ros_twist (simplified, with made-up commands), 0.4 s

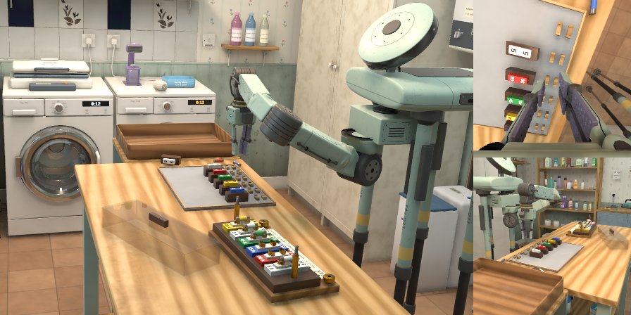R 537 -262 109, 0 1 -100, -97 -24 0, 24. Base. Camera 1213 1740 708, -30 -91 -28, -95 30 6

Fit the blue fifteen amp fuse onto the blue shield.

twist: {linear: {x: -0.066, y: -0.236, z: -0.041}, angular: {x: -0.01, y: 0.01, z: 0.06}}
gripper: {position: 0.024}
cmd_vel: {linear: {x: 0.000, y: 0.000}, angular: {z: 0.000}}
